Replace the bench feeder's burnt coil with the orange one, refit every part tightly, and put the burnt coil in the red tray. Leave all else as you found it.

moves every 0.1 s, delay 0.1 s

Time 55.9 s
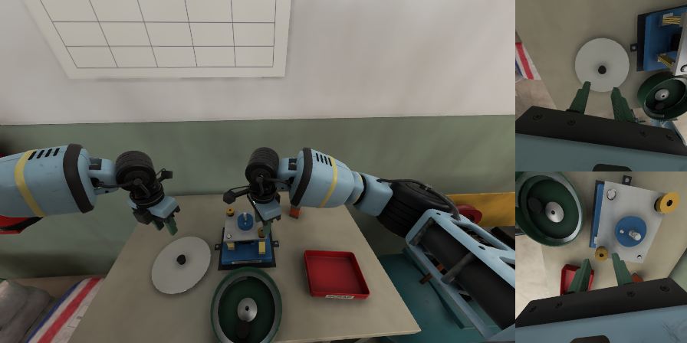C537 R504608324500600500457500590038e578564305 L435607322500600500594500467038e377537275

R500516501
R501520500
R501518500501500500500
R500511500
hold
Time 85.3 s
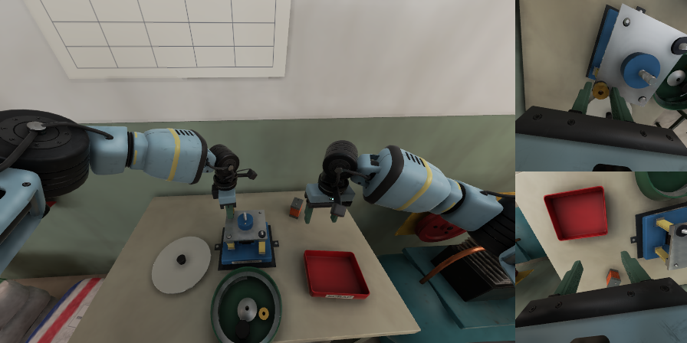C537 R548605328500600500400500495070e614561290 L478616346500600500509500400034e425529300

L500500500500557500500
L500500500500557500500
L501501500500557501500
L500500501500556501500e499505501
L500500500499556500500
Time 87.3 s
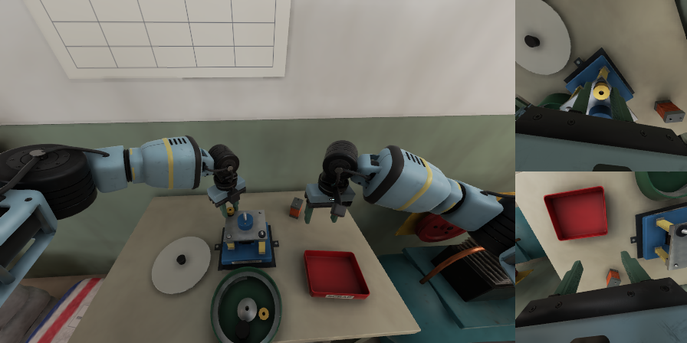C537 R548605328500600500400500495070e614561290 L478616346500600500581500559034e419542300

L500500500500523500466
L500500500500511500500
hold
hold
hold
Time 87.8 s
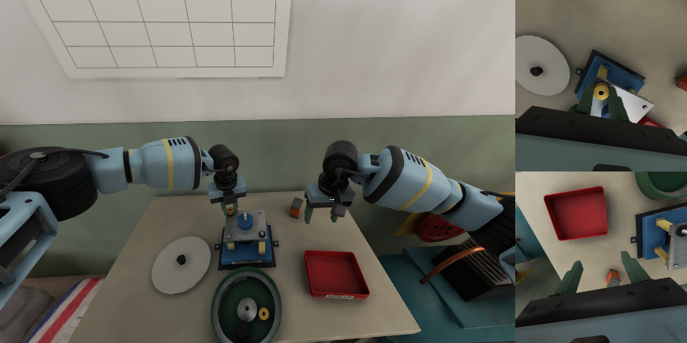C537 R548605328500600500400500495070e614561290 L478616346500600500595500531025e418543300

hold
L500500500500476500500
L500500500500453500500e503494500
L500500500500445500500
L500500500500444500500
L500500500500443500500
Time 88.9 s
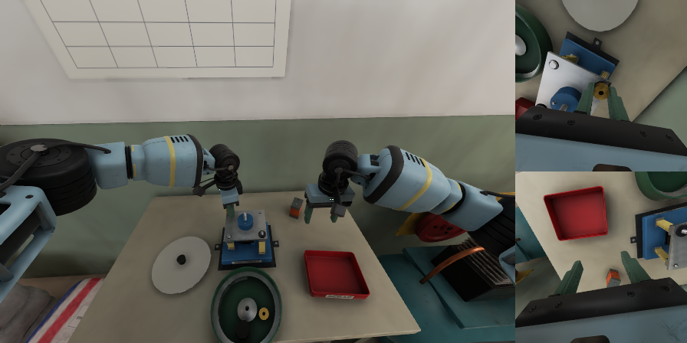C537 R548605328500600500400500495070e614561290 L478616346500600499459500591025e420539300

L500500499501444500500
L500500499500444500500
L500500499500443500500
L500500499501443500500e502492500
L500500499501444500500
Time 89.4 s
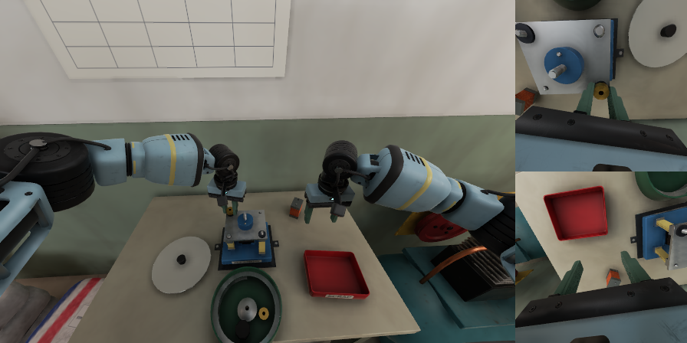C537 R548605328500600500400500495070e614561290 L478616346500600500400500509025e421537300

L500500499500443500500
L500499499500444499500
L500499499500444499500e504491499
L500499499500443500500
R500500500 L500499500501443500500
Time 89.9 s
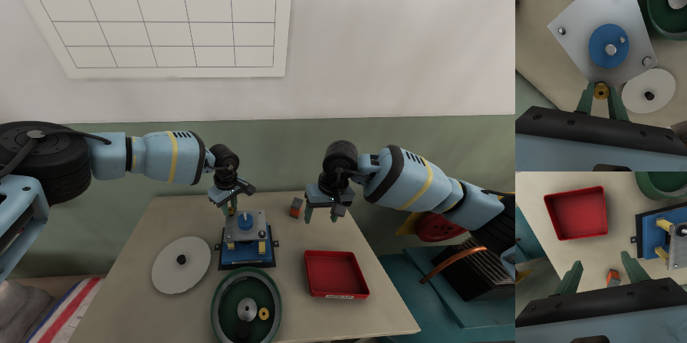C537 R548605328500600500400500495070e614561290 L478616346500600500441500419025e423533300

L500499500501443500500
L500499500501446500500
L500499500501460500500
L500499500501476500510
L500499500501489500509
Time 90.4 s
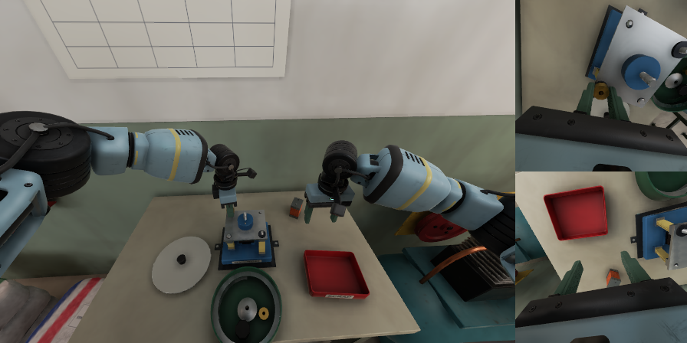C537 R548605328500600500400500495070e614561290 L478616346500600500525500403025e425530300

hold
hold
L500501500500504500500
L500501500500523500500
L500500500500544500500
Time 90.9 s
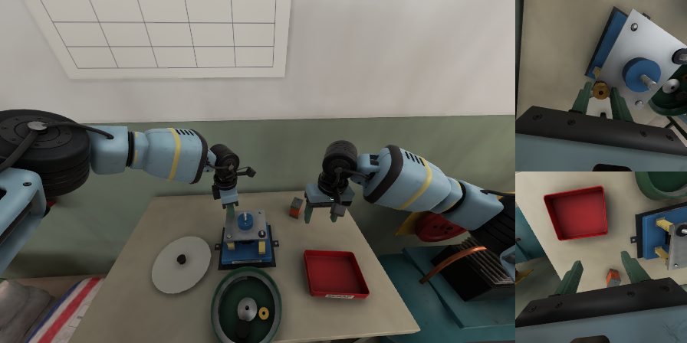C537 R548605328500600500400500495070e614561290 L478616346500600500525500403034e425529300

L500500500500555500500
L500500500500556500500
L500500500500556501500
L500500500500557501500e498504501
L500500500500557500500
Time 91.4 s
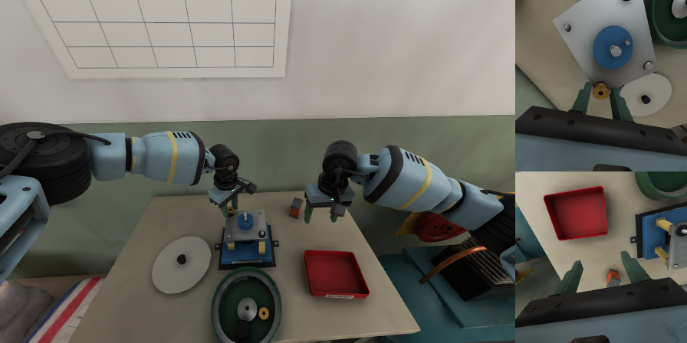C537 R548605328500600500400500495070e614561290 L478616346500600500432500427034e422533300

L500501500499556500500
L500499500500557500500
L499500500500556500500
L500500500500557500500
L500501500500557501500
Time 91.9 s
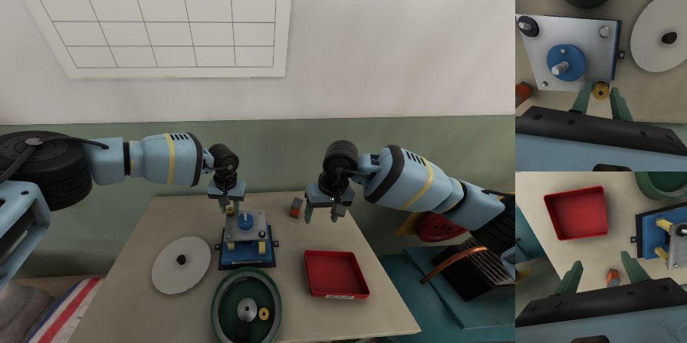C537 R548605328500600500400500495070e614561290 L478615346500600500402500521034e421536300

L500500500500557500500e500503500
L500500500500557500500
L500500500500557500500
L500501500499557501500
L500500501500557500500
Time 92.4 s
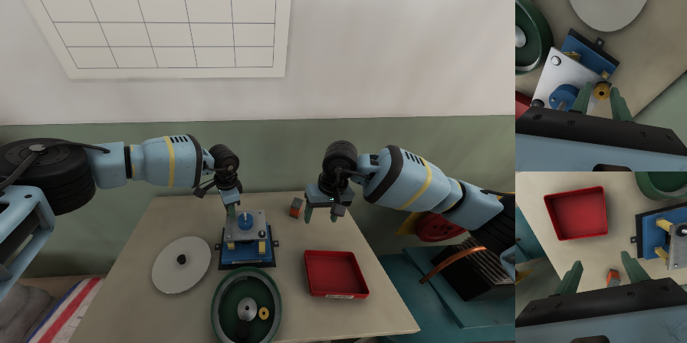C537 R548605328500600500400500495070e614561290 L478616346500600500470500595034e420539300

L501500500500557500500
L499501499500557500500
L500499500500557500500e500501500
L500499500500556500500
L501500500500554501500
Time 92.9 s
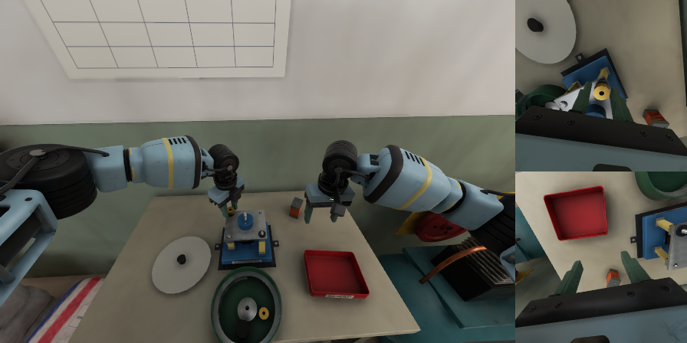C537 R548605328500600500400500495070e614561290 L478616346500600500567500574034e419542300

L500501500500540501500
L500500500500524500500
L500500500500510500500
hold
hold
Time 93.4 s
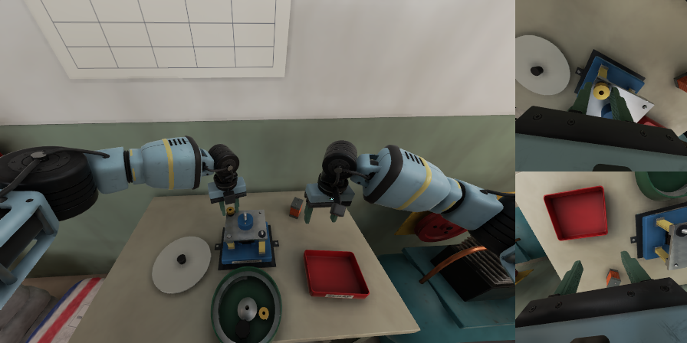C537 R548605328500600500400500495070e614561290 L478616346500600501595500531034e419543300

L500500500500500500466
hold
hold
hold
L500500500500496500500
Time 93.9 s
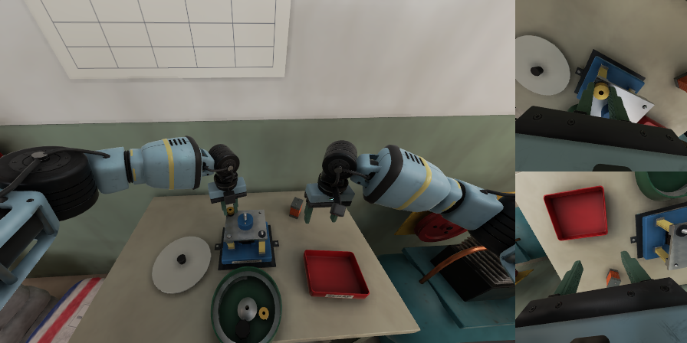C537 R548605328500600500400500495070e614561290 L478616346500600501595500531025e419543300

L500500500500477500500
L500500500500456500500
L500500500500445499500e501494501
L500500500500443499500
L500500500500443499500
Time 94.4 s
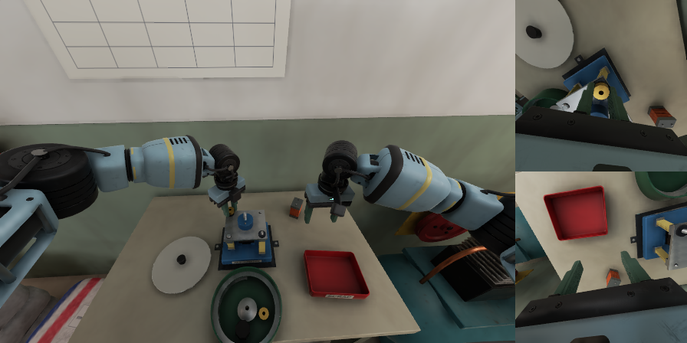C537 R548605328500600500400500495070e614560290 L478616346500600500558500582025e419541300

L499500500500443499500
L499500500501444500500
L499500500501443500500
L499500500501443500500e501493499
L499500499501443500500
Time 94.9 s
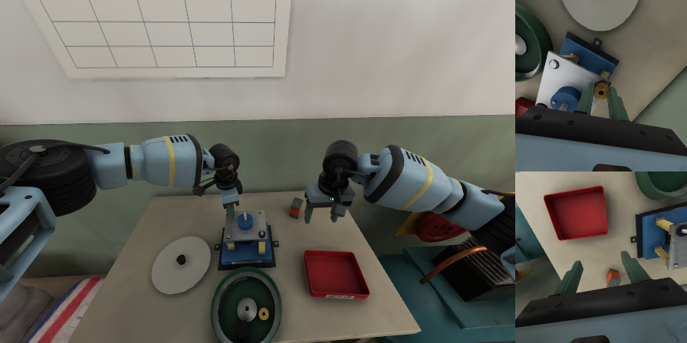C537 R548605328500600500400500495070e614561290 L478615346500600499458500591025e420540300

L499500499501444500500
L500500499500443500500
L500500499500443500500e503492500
L500500499501443500500
L500499499500444500500
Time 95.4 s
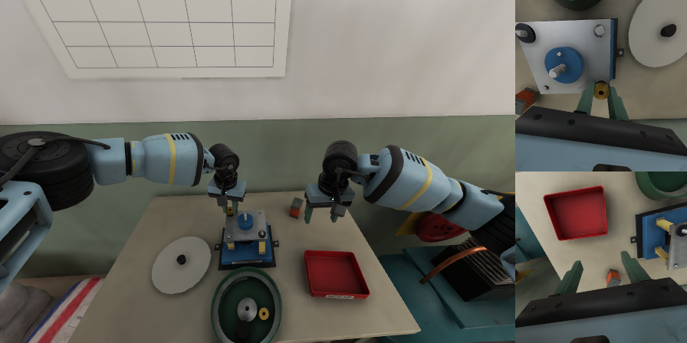C537 R548605328500600500400500495070e614561290 L478615346500600500400500510025e421537300

L500499499500443500500
L500499499500444500500
L500499499500443500500
L500499499500443500500
L500499499500443500500e505490499
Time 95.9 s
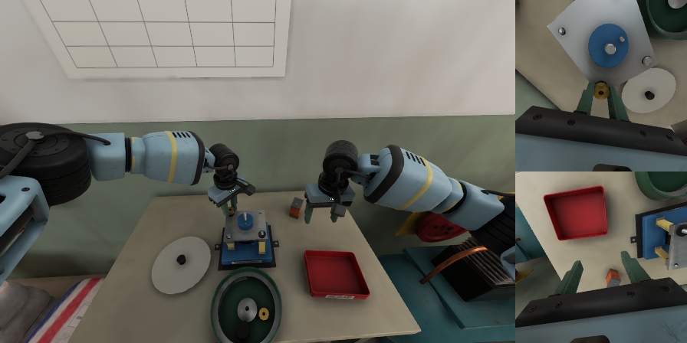C537 R548605328500600500400500495070e614561290 L478615346500600500441500419025e422534300

L500499499501443500500
L500499500501445500500
L500499500500460500500
L500499500500477500510
L500499500501489500509
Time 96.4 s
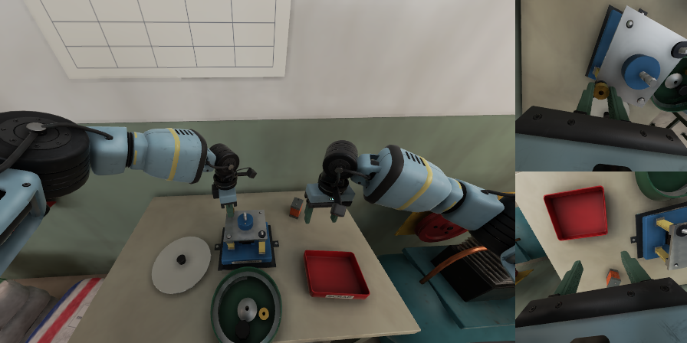C537 R548605328500600500400500495070e614561290 L478615346500600500525500403025e425530300

hold
L500501500
hold
hold
hold
L500500500500523500500
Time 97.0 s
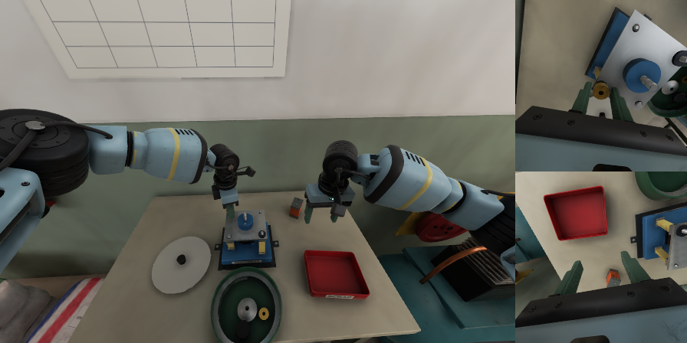C537 R548605328500600500400500495070e614561290 L478615346500600500531500405034e425529300

L500500500499547500500
L500500500499556500500
L500500500500557500500
L500500499500556500500
L500500499500557500500e498504500
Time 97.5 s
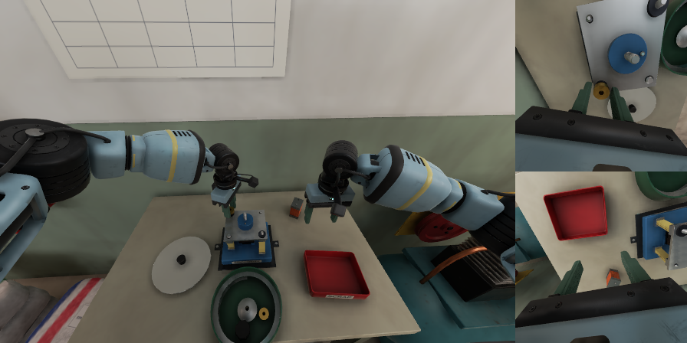C537 R548605328500600500400500495070e614561290 L478615346500600500458500409034e423533300

L500500501500557500500
L500500501500557500500
L500501500500557500500
L500500500500556500500
L500500499500556501500
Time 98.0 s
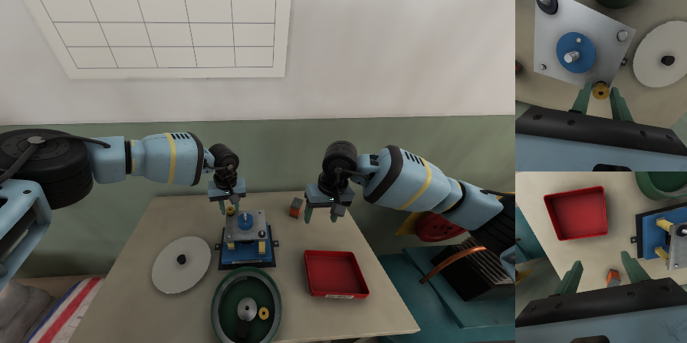C537 R548605328500600500400500495070e614561290 L478615346500600500400500491034e421536300

L500500500500556501500
L500500500500557500500
L500500500500557500500
L500500500500557500500e499502500
L500500500500557500500
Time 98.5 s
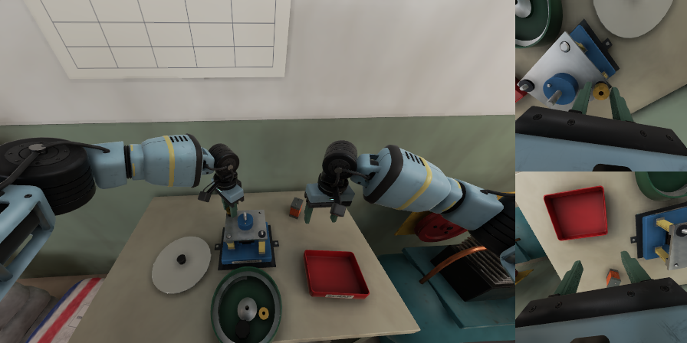C537 R548605328500600500400500495070e614561290 L478615346500600500442500581034e420539300

L500500500500556500500
L500500500499557500500
L500500500499557501500
L500500500500557500500
L500500500500557500500
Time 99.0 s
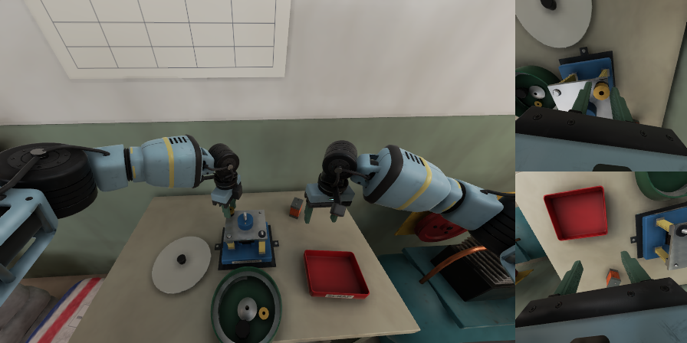C537 R548605328500600500400500495070e614561290 L478615346500600500541501591034e419542300

L500500500500554500500e499500500
L500500500500540500500
L500500500500524500500
L500500500500511500500
hold
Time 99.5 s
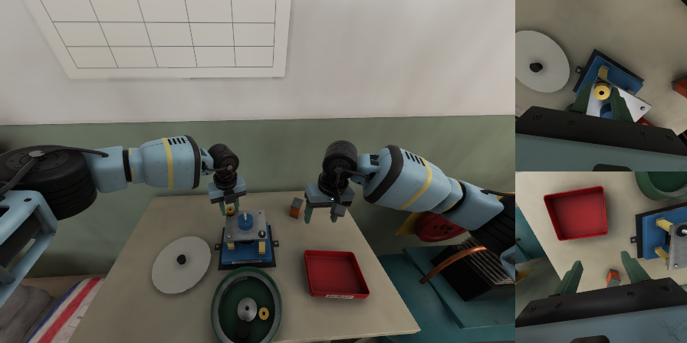C537 R548605328500600500400500495070e614561290 L478615346500600500594500533034e418542300

hold
L500500500500499500466
hold
hold
hold
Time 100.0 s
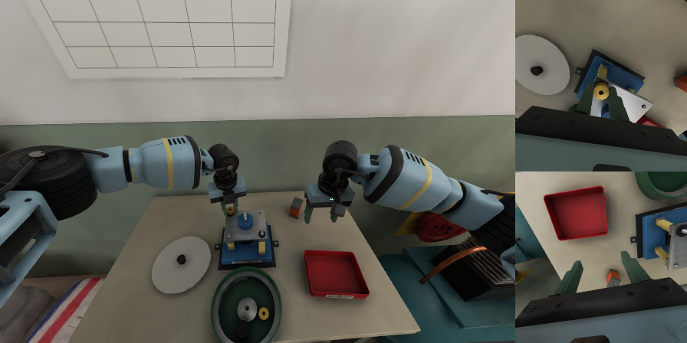C537 R548605328500600500400500495070e614561290 L478615346500600500595500531025e418542300

L500500500500497500500
L500500500500479500500
L500500500500458500500
L500500500500448500500
L500500500500447500500
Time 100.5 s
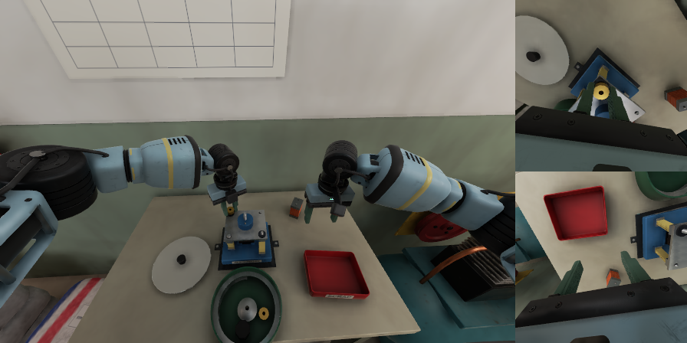C537 R548605328500600500400500495070e614561290 L478615346500600500581500559025e419542300

L500500500500447500500e502494500
L500500500500447500500
L499500500500447500500
L499500500500447500500
L499500500500446500500
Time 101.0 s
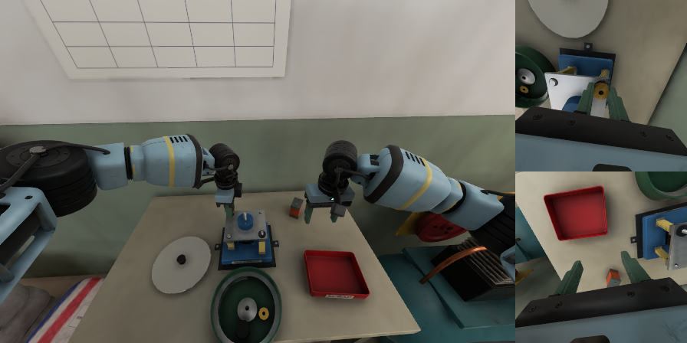C537 R548605328500600500400500495070e614561290 L478615346500600500497500600025e420540300

L500500499501447500500e501493500
L500500499501446500500
L500500499500447500500
L500500499500447500500
L500500499501447500500
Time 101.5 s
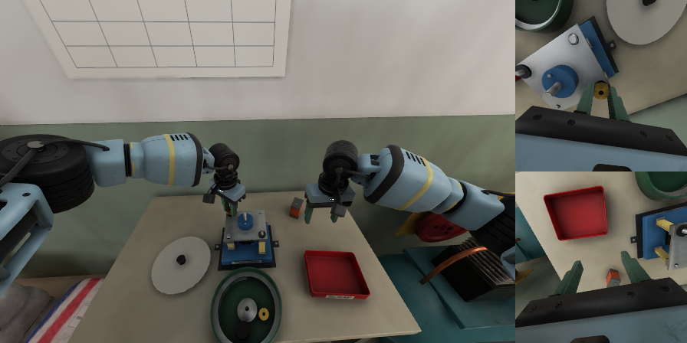C537 R548605328500600500400500495070e614561290 L478615346500600499415500553025e420538300

L500500499501447500500e502492499
L500500499500446500500
L500500499500447500500
L500500499500447499500
L500500499500447499500e503491499
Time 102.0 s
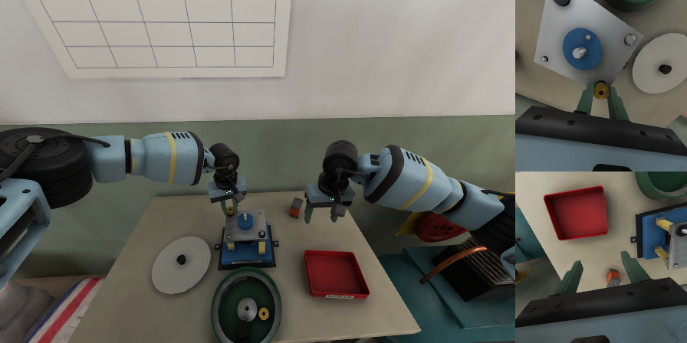C537 R548605328500600500400500495070e614561290 L478615346500600500409500458025e422535300

L500500499501447500500
L500500499501447500500
L500500499500447500500
L500499500500447500500
L500499500501450500500
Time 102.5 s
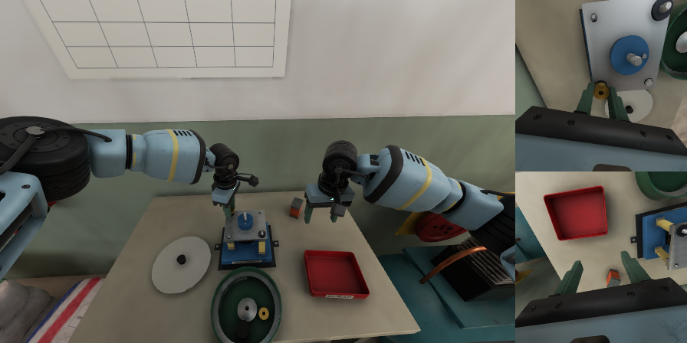C537 R548605328500600500400500495070e614561290 L478615346500600500484500401025e424531300

L500495500501468500500
L500492500
L500494500
hold
L500500500500500500500
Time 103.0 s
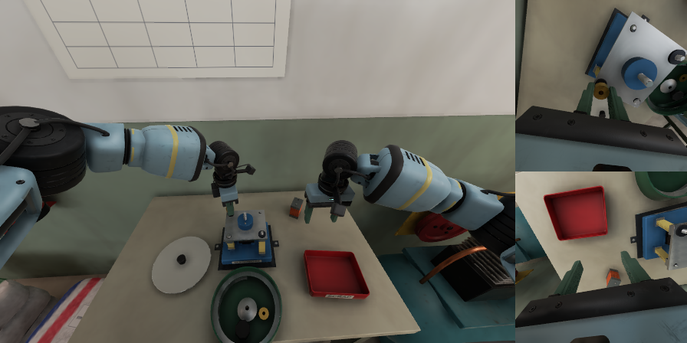C537 R548605328500600500400500495070e614561290 L478613346500600500531500405025e424528299

hold
L500499499
L501498490500504500500
L503496478500508500500
L504496468500511500500
L504497463499514500500
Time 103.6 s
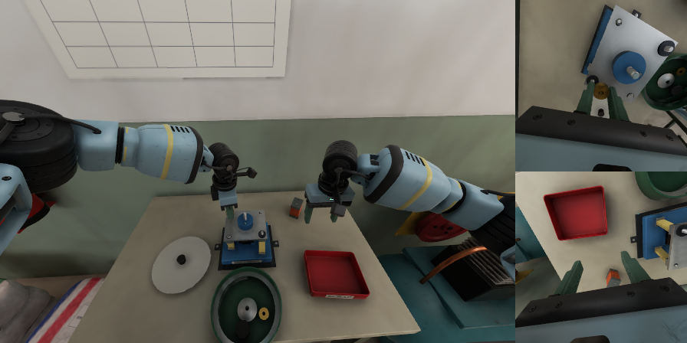C537 R548605328500600500400500495070e614561290 L479612339500600501523501403025e423526298

L503499461499514500500
L503500461499514499500
L503501461499514500500e494489495
L503503462500514500500e498489496
L503506462500514500500
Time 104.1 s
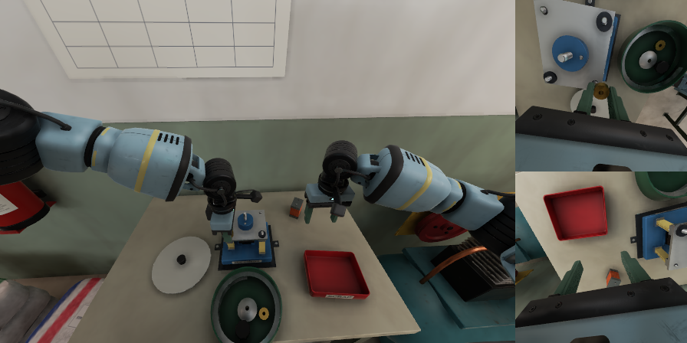C537 R548605328500600500400500495070e614561290 L480612319500600500497500400025e418520295

L504509464500515500500
L504515467499515500500
L503522470499514500500
L503527472500514500500
L503529473500514500500
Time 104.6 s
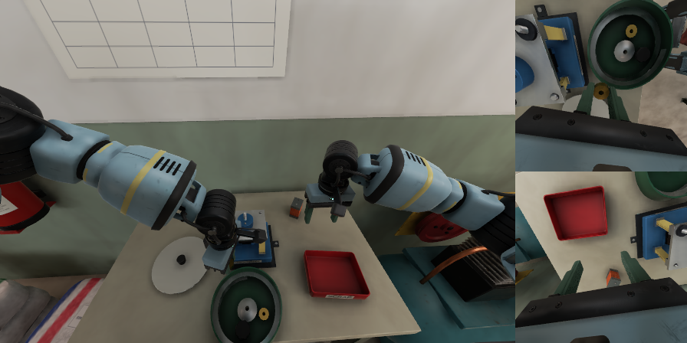C537 R548605328500600500400500495070e614561290 L482620301500600500471500404025e419519296

L503532477500512500500e506528509
L502536482500509500500e498542509
L501539490500506500500e493551507
L500540496e491553503
L500536499e492547500
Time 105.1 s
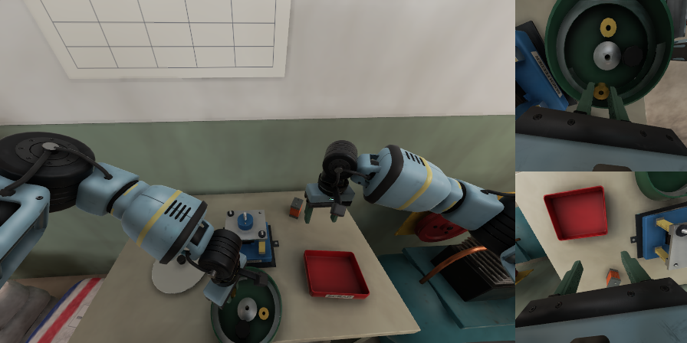C537 R548605328500600500400500495070e614561290 L483639292500600500454500411025e421537300

L500528499e493537498
L500519499e494526497
L500511500500500500514e495517497
L500504501
hold
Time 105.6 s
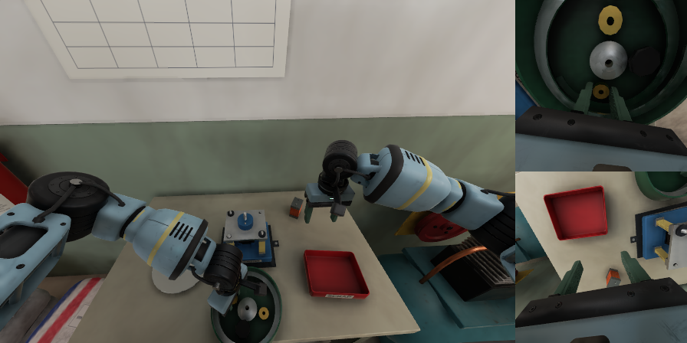C537 R548605328500600500400500495070e614560290 L483651292500600500455500411037e418555299

hold
hold
hold
L500488500e493499499
L500475500500501500500e487496497
L500461501500505500500e488483498
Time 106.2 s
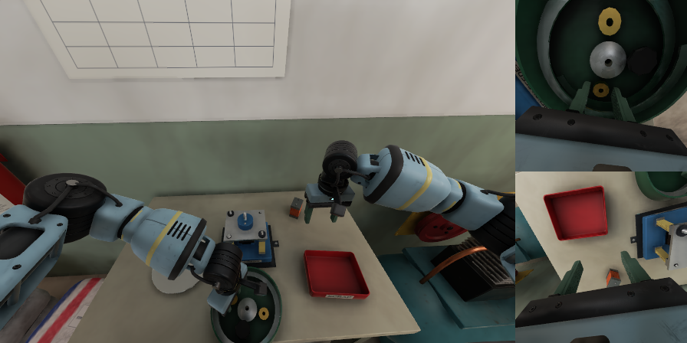C537 R548605328500600500400500495070e614561290 L483647291500600500454500411039e416556299

L501453502500513500531e492469499
L501455504500529500500e495465500
L501461506500543500500e497468499
L501468506500550500500e498474498
L501471507500552500500e499477497
